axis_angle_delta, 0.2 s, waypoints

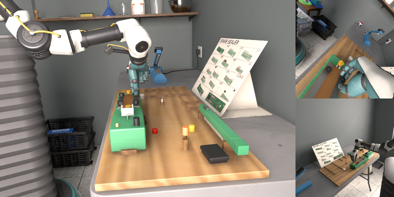R 480 -363 93, 0 0 -100, 35 94 0, 16, tips 15 30 124, 24 63 125, 6 59 125, -10 41 66, -22 40 59. Base. Camera 121 -1201 315, 42 87 -27, 89 -45 -5

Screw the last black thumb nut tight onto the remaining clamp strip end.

position: 0.0 0.0 0.0; rotation: 0.02 0.03 -1.00 2.6; gripper: 1.4; thumb: 0.1 0.6 -0.1; index: 0.0 -0.2 0.0; middle: 0.0 -0.1 0.0; ring: 0.0 0.0 0.0; little: 0.0 0.0 -0.1
base: 0.0 0.0 0.0
